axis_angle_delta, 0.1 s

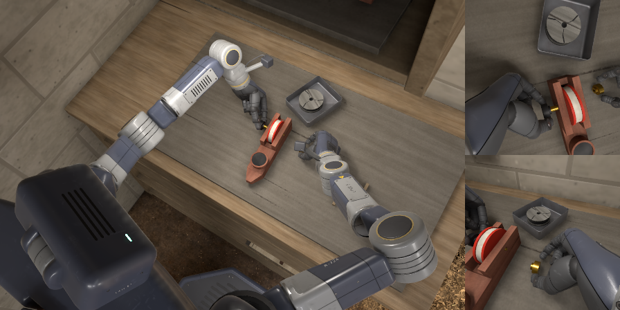R 579 -33 37, -5 57 -82, 100 8 0, 18, tips 15 24 125, 15 70 126, 6 44 74, -10 40 66, -21 39 60. L 574 112 57, -60 -53 -60, -68 -7 73, 13, tips 15 -27 124, 15 -65 125, 7 -45 63, -10 -43 56, -22 -42 51. Base. Camera 96 -312 1165, 28 35 -89, 56 -82 -14

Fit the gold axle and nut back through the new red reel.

right position: 0.0 0.6 -0.7; rotation: -0.14 -0.96 -0.25 0.1; gripper: 1.1; thumb: 0.0 0.6 0.0; index: 0.0 -0.5 0.0; middle: 0.0 0.0 0.0; ring: 0.0 0.0 0.0; little: 0.0 0.0 0.0
left position: 0.0 0.0 0.0; gripper: 0.0; thumb: 0.1 -1.1 -0.3; index: 0.2 1.0 -0.2; middle: 0.0 0.0 0.0; ring: 0.0 0.0 0.0; little: 0.0 0.0 0.0
base: 0.0 0.0 0.0
